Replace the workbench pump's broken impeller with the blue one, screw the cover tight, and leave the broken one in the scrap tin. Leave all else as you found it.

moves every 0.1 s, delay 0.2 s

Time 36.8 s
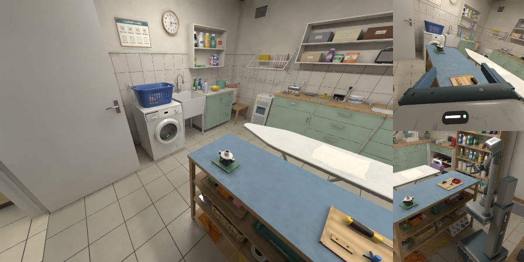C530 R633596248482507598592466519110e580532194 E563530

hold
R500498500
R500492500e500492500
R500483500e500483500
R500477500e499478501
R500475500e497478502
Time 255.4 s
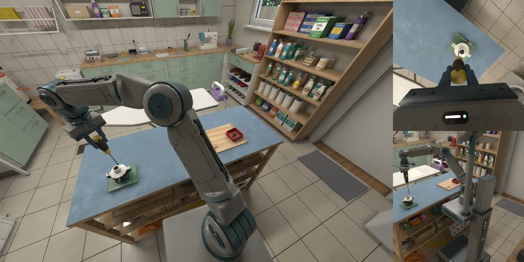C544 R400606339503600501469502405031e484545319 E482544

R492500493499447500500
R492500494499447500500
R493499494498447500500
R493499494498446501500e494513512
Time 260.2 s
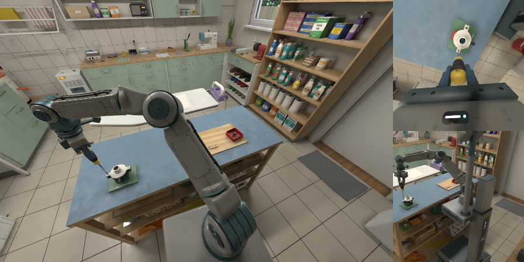C544 R388616332495600498568501426031e478554326 E482544

R499503500500521500500
R500503500500521500500
R500503501500520500500
R500503501500520500500e499498498
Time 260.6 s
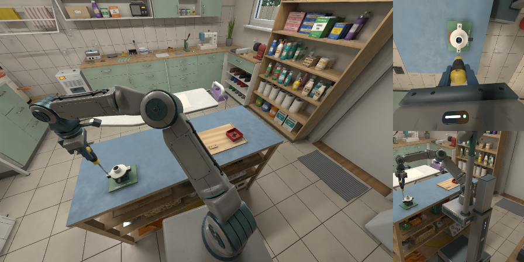C544 R388616332495600499543501410031e478552324 E482544

R500503501500520500500
R500503501500523500500
R500504501500537499500
R500504501500552499500
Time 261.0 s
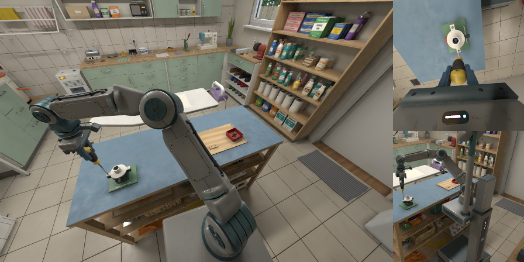C544 R389616332495600500514501401031e478550322 E482544

R500504501500560499500
R500504501500561499500e494496486
R501504501500561499500
R501504501500561499500
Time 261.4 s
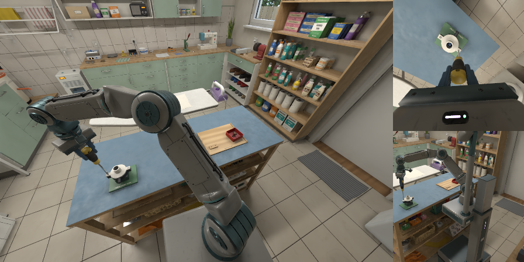C544 R389616332497600503437501422031e476547316 E482544

R501504501500561499500
R501504500500561499500
R502505500500561499500
R501505500500557499500
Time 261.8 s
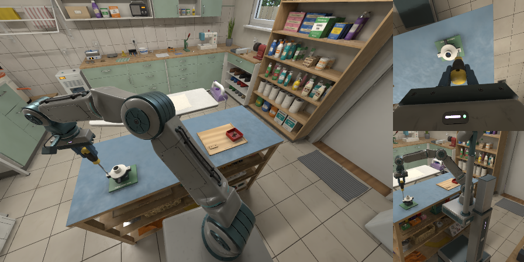C544 R389616332500600504400500501031e473546309 E482544

R501505500500537499500
R501505500500514499500
hold
hold
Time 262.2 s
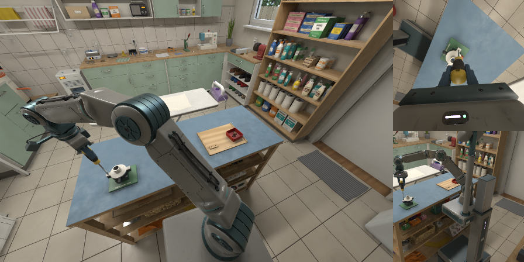C544 R389616332502600504415500552031e471546306 E482544

R500498501e499502504
R500493501500496499500
R500492501500476499500
R500495500500455500500
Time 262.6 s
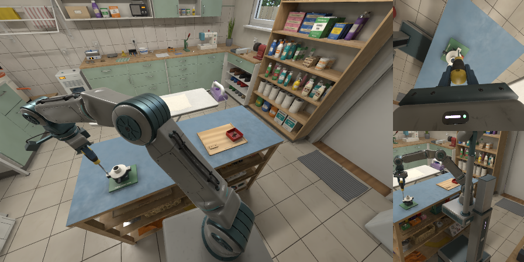C544 R389615332503600503414501551031e472546307 E482544

R499499500500445500500
R499500501500443501500
R499500500500442501500
R500500500501442500500e508502514
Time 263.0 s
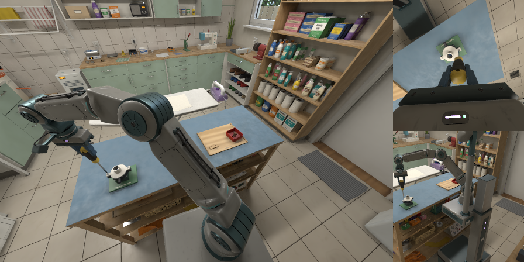C544 R389614332500600504402501479031e474546310 E482544

R500500500501442500500
R500500500500442500500
R500500499500443500500
R500500499500443501500
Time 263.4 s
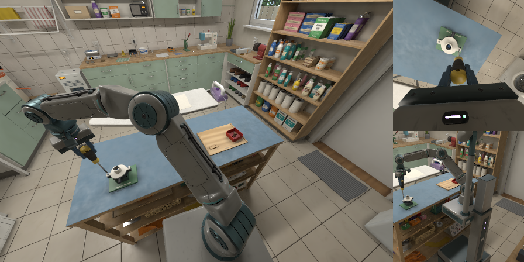C544 R389614332497600503453501412031e476547316 E482544

R500500499500442501500e504510517
R501499500501442500500
R500500500501442500500
R500500499500442500500
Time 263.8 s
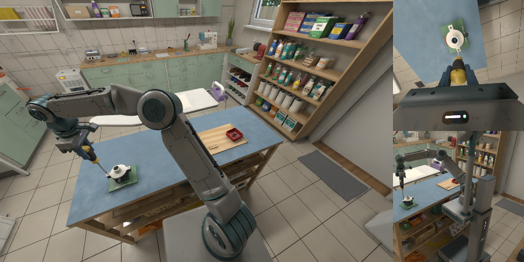C544 R388614332495600500535501406031e478551322 E482544

R501500499500442501500
R501500500500442501500e499514515
R501500500501442501500
R501501501501442500500
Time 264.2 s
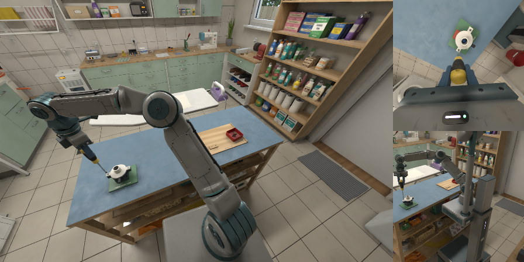C544 R389614332497600496594501466031e477556328 E482544

R501500500500442500500
R501500499500442500500e494515509
R501500500500442501500
R501500501500445501500
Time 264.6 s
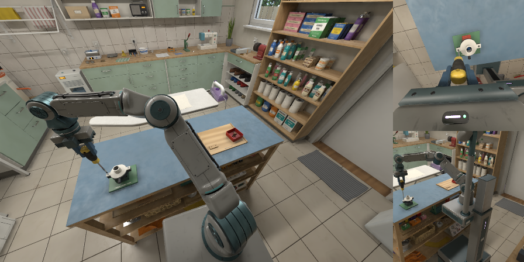C544 R389614332501600496587501549031e475562332 E482544

R500501500500455501500
R500502500500468500500
R500504500500483500500
R500505500
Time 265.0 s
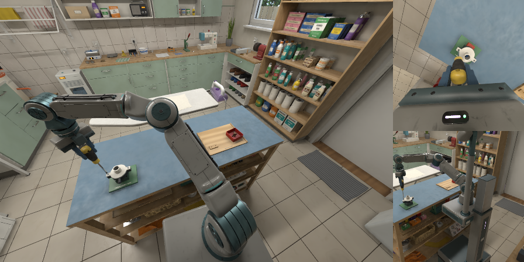C544 R389615332504600498538501593031e474566334 E482544

R500504500
R501504500
hold
hold
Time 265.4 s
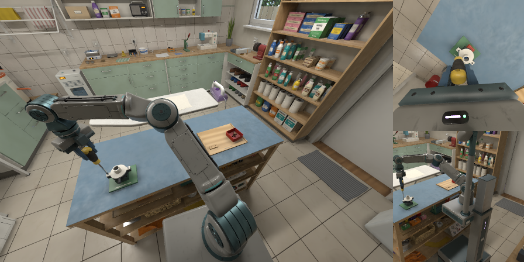C544 R389616332503600498533501594031e474566335 E482544

hold
R499504500500525499500e500500499
R499504499500550499500e501496497
R499503499499560499500
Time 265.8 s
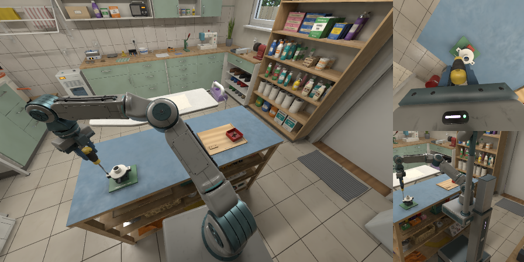C544 R389616332503600497545501589031e474566335 E482544

R499503500499561499500
R499503500499562499500
R499504499500562499500
R499504499500561499500e505487492
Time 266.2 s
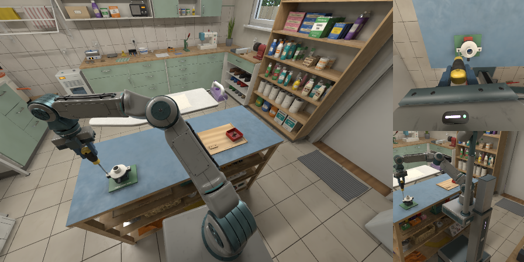C544 R388616332499600495600501510031e476561332 E482544

R499504500500561499500e504488492
R499504501499561500500
R499504501499562500500
R499504501499562500500
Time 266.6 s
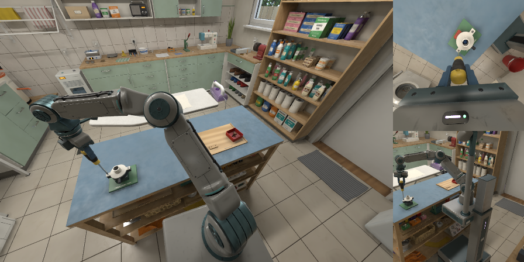C544 R388616332496600498570501429031e478555327 E482544

R498504501500561499500
R499504501500561499500e497491485
R499504501500562500500e497493486
R500504502500562500500
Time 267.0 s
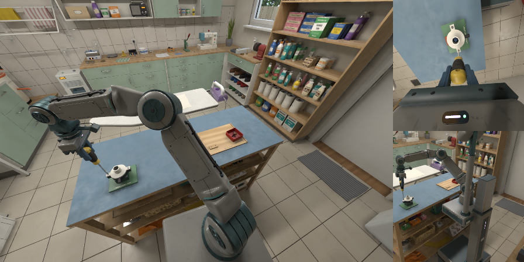C544 R388616332496600501500501400031e477550320 E482544

R500504502500562500500
R500504501500561500500
R501504501500561500500
R501504501500562500500
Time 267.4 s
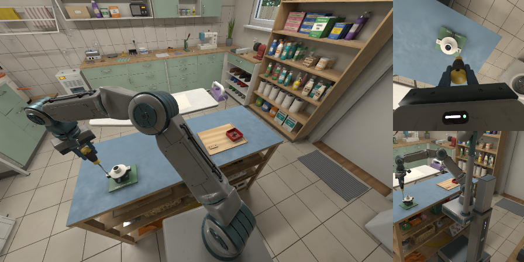C544 R388616332498600504422501438031e475547314 E482544

R501504501500562500500
R501504500500562499500e492501491
R501503500500557499500
R501498500500536500500
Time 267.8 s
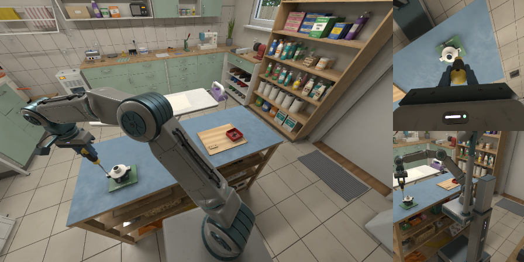C544 R389616332502600505403501523031e472546308 E482544

R501492500500510500500
R500492501500480500500
R499496501500456500500
R500500501500444500500
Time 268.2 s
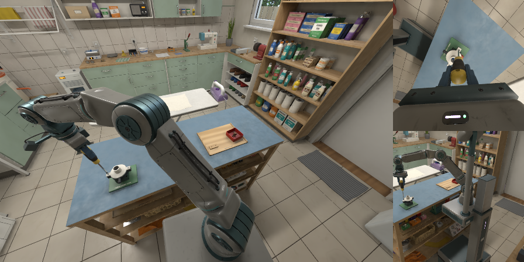C544 R389614332502600504408501540031e471546307 E482544

R500500501500442500500
R500499501500442501500
R499500500500443501500e508503515
R499500500501443500500
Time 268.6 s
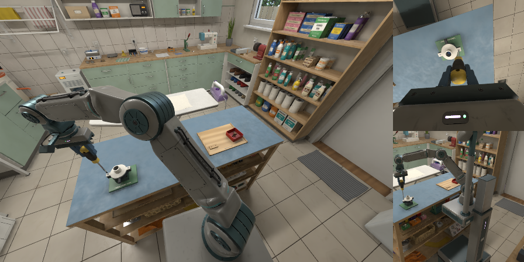C544 R389614332499600505409501458031e474546311 E482544

R500500500501442500500
R500500499500442500500
R500499499500442500500
R500500500500442501500e504510518
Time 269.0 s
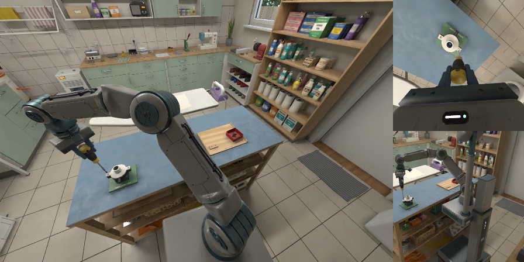C544 R388614332496600502472501404031e477548317 E482544

R500500499500442501500
R501500500501442500500
R500500499501442500500
R500500499500442501500
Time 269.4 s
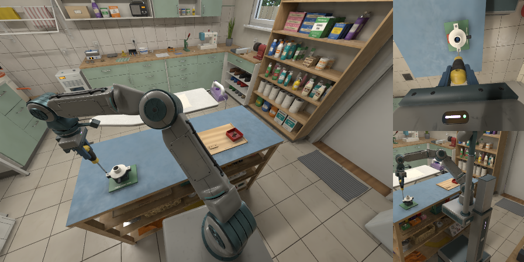C544 R388614332496600499555501416031e478552324 E482544

R501500500500442501500e498515515
R502500500501442501500
R501500500501443500500
R501500500500443500500
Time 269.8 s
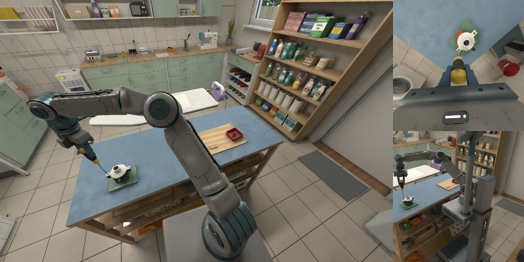C544 R388614332498600496599502487031e477558329 E482544

R501500500500442500500
R501500501500442501500e495514509
R501500500500444501500
R500501500500455500500
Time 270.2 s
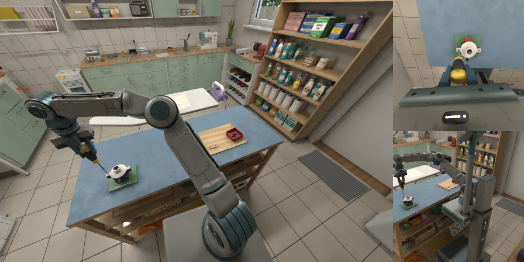C544 R389614332502600496575501566031e475563333 E482544

R500502500500468500500
R500504500500483500500
R501505500
R501504500
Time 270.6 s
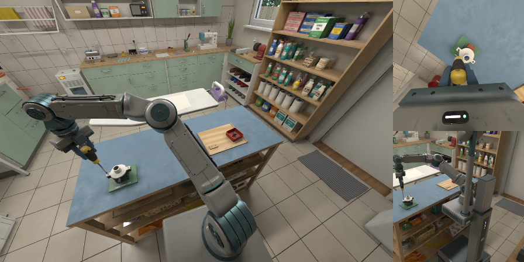C544 R389615332504600497534501594031e473566334 E482544

R501503500500500500500
R500504500
hold
hold
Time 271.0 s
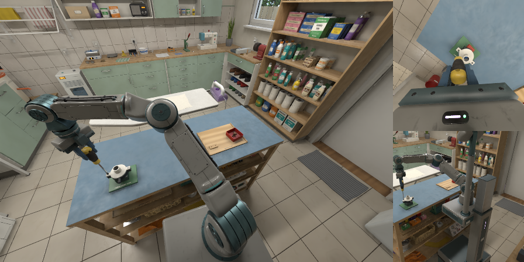C544 R389616332503600497533501594031e473567335 E482544

R500504499500525499500
R500503499500550499500e504493498
R500503499500560499500
R499503500499561499500
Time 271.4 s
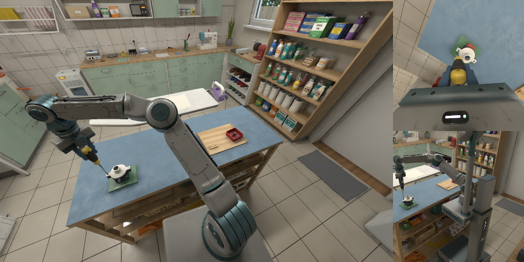C544 R389616332502600496572501570031e474565334 E482544

R499503500499562499500
R499503499500561499500e505488492
R499503499500561499500
R498503500500561499500
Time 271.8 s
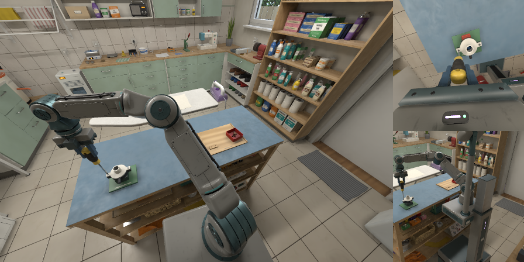C544 R388616332499600496600501499031e476559331 E482544

R498504500500561499500
R499504501500562500500
R499504501500562500500e502488487
R499504501499561500500
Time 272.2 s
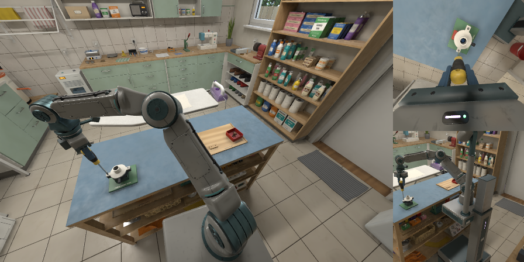C544 R388616332496600498562501421031e477553325 E482544

R499504501500561500500
R499504501500561500500
R499504501500561500500
R500504502499562500500
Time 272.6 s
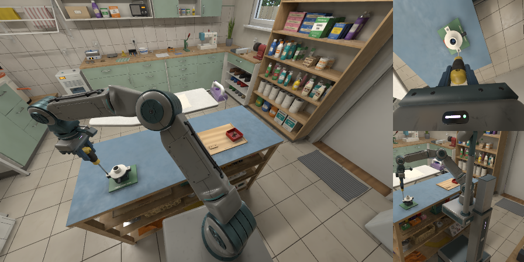C544 R388616332495600502477501403031e477548318 E482544

R500504501500562500500e494497488
R500504501500561500500
R501504501500561500500
R501504500500562500500
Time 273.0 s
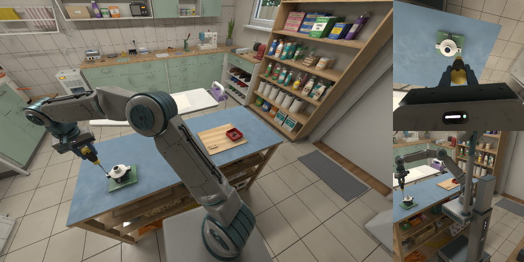C544 R388616332499600505410501457031e474547312 E482544

R501504500500562499500
R500503500500557499500
R500498500500536500500
R501492500500510500500
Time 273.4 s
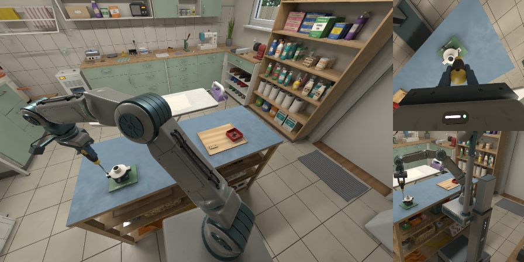C544 R389616332503600504409501542031e471546307 E482544

R500492500500479500500
R500496501500455500500
R499500501500444500500e508500512
R499500501500443501500
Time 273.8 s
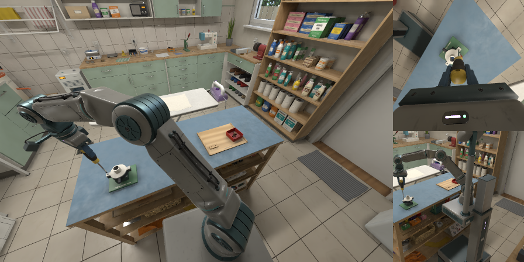C544 R389614332502600504402501521031e472546307 E482544

R500499500500443501500
R500500500501442500500
R499500500501442500500
R499500500500442500500e506506517
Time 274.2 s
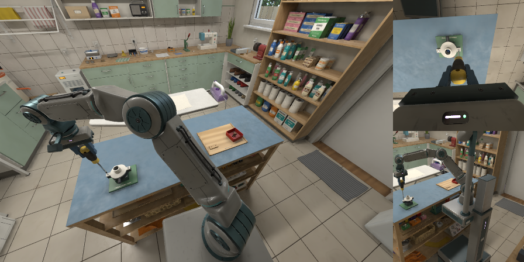C544 R389614332498600505420501440031e475546312 E482544

R500500499500442500500
R500500500500442501500
R500500499500442501500
R500499499501443500500
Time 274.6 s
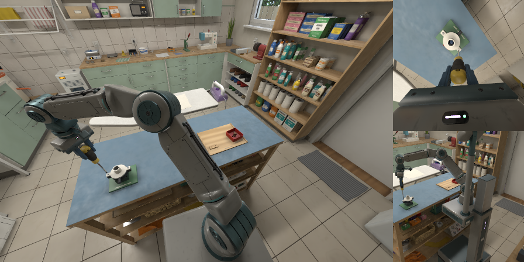C544 R388614332495600501494501400031e477549319 E482544

R501500499501443500500e501513516
R501500499500442500500
R501500500500442501500
R501500500500442501500
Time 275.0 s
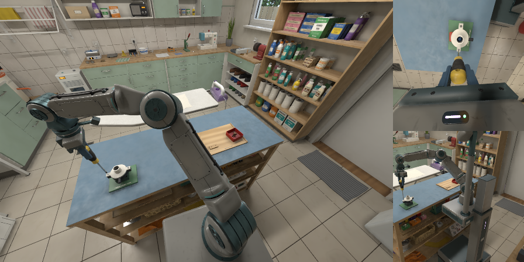C544 R388614332496600497578501438031e478554326 E482544

R501500499501442500500
R501500500501442500500e495515511
R500500500500442501500
R501500501500442501500
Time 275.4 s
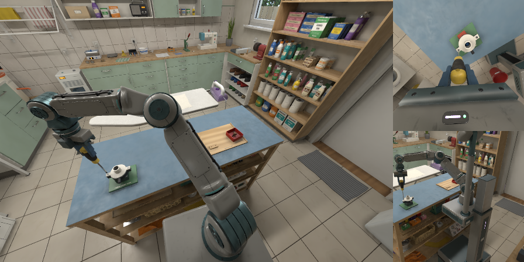C544 R389614332500600496600501508031e476559330 E482544

R501500500500442501500
R501500500500444500500
R501501500500455500500e495511505
R500502500500469500500
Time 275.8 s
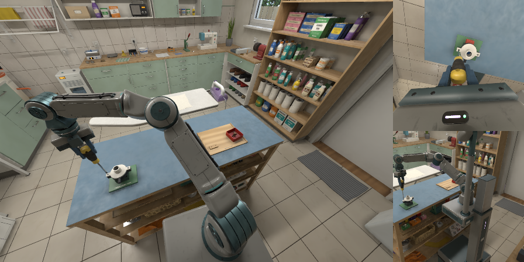C544 R389614332503600496560501580031e474564333 E482544

R500504500500484501500
R500505500500494500500
R501504500
R500503500500500500500
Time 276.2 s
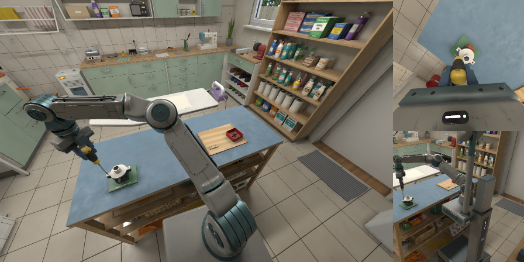C544 R389616332504600497533501594031e473567334 E482544

hold
hold
R500504500500525500500
R500504499500550499500
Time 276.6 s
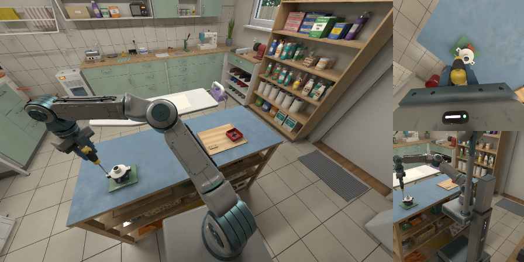C544 R389616332504600497533501594031e473567335 E482544

R499503499500560499500e505490495
R499504499500561499500
R499504500499561499500
R499504500499561499500
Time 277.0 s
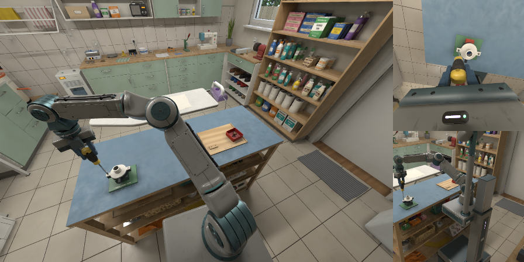C544 R388616332501600496591501542031e475562332 E482544

R498504500500561499500e504488491
R498504500500561499500e503488491
R498504500500561500500e503487489
R499504501500562500500
